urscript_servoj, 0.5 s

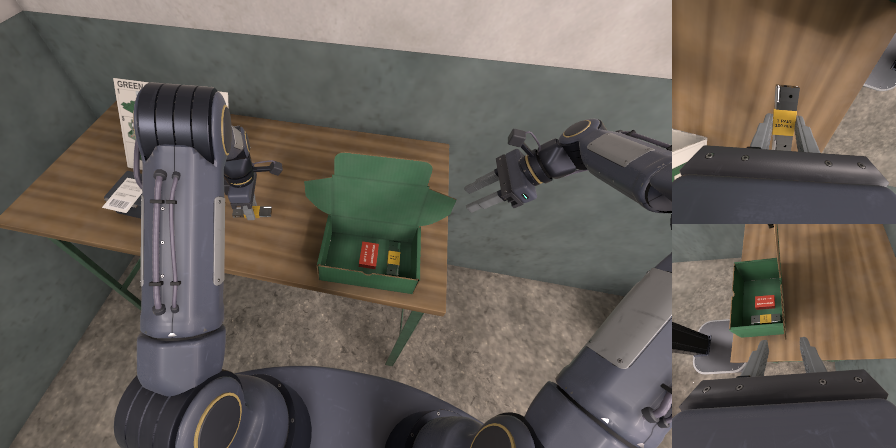R joints 17 46 8 69 14 70 -107, 574 -203 1014, -1 64 -77, 100 1 0, 45. L joints -7 53 -35 81 11 46 -101, 541 328 892, 0 0 -100, -98 -20 0, 31. Torso joints 577. Base. Head 10 54. Camera 47 14 1581, 58 10 -81, 17 -98 0
servoj([0.3015, 0.8025, 0.1423, 1.2044, 0.2509, 1.2267, -1.8735]) # right
rq_move(152) # right
servoj([-0.1161, 0.9193, -0.6110, 1.4166, 0.1914, 0.8107, -1.7561]) # left
rq_move(184) # left
set_torso([0.577])
set_base([0.000, 0.000, 0.0000])
set_head([0.1752, 0.9437])

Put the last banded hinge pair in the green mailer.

servoj([0.3014, 0.8024, 0.1422, 1.2033, 0.2509, 1.2277, -1.8728]) # right
servoj([-0.5210, 0.9087, -0.7764, 1.6620, 0.3455, 0.7616, -1.0429]) # left
rq_move(255) # left
set_base([0.000, 0.000, 0.0001])
